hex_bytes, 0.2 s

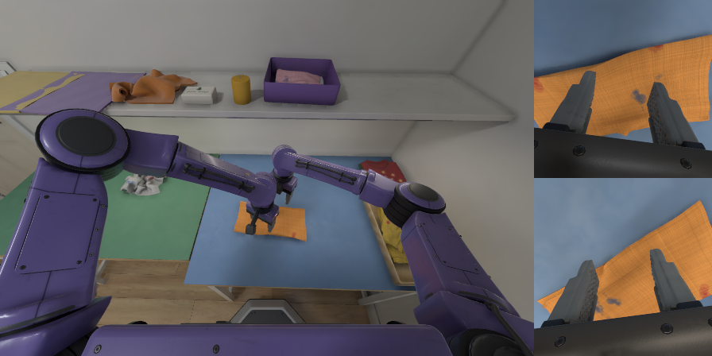R 56 592 399, 0 100 0, 86 0 -52, 55. L -14 592 285, 0 100 0, -86 0 51, 55. Base. Head 0 50. Camera 661, 0 77 64, 100 0 0

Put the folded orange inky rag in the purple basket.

79579C8387FC7FB63D6A37E67948387FC803660691800800800800800
